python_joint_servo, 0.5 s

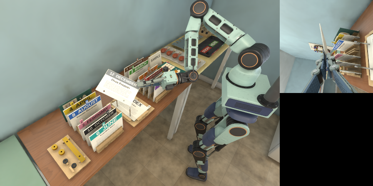R joints 28 66 47 140 151 78 21, 522 257 200, 82 58 -2, 24 -36 -90, 3. Torso joints 431. Base. Camera 317 851 744, 24 -68 -69, -94 -35 2
arm.servo_j([0.493, 1.151, 0.815, 2.436, 2.642, 1.367, 0.366])
arm.gripper.move(0.003)
torso.move(0.431)
base.move(0.000, 0.000, 0.000)

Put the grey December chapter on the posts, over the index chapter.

arm.servo_j([0.467, 1.595, 0.772, 2.410, 2.530, 1.714, 0.337])
arm.gripper.move(0.000)
